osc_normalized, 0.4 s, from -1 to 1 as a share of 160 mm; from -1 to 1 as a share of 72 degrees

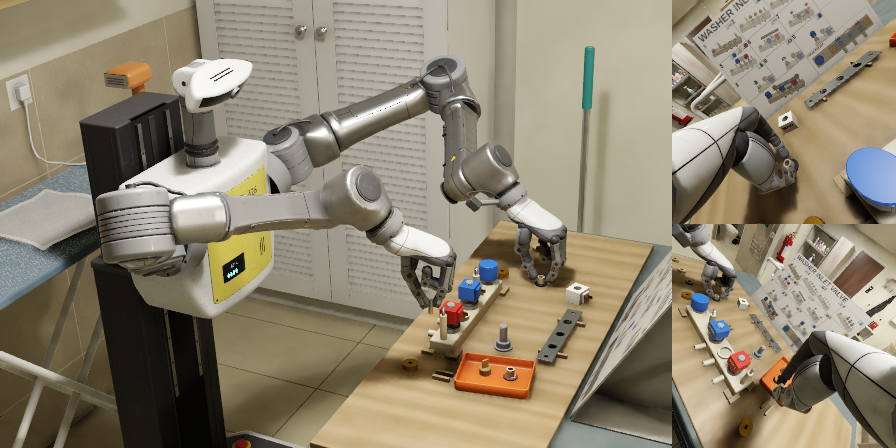R 598 -150 141, 4 2 -100, 90 44 4, 0, tips 17 40 134, 18 59 135, 7 48 68, -11 46 60. L 676 196 34, 5 -1 -100, -100 7 -5, 7, tips 16 -33 134, 16 -67 136, 7 -47 80, -11 -43 71. Base. Camera 1184 -1477 954, -45 79 -42, 88 47 -6

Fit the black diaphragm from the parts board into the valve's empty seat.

[0.000, 0.000, 0.000, 0.000, 0.000, 0.000, 1.00, 0.000, 0.000, 0.000, 0.000, 0.000, 0.000, 0.000, 0.000, 0.000, 0.000, 0.000, 0.000, 0.000, 0.000, 0.000, 0.000, 0.000, 0.000, 1.00, 0.007, -0.018, 0.000, 0.008, 0.038, 0.001, 0.000, 0.000, 0.000, 0.000, 0.000, 0.000, 0.000, 0.000, 0.000]
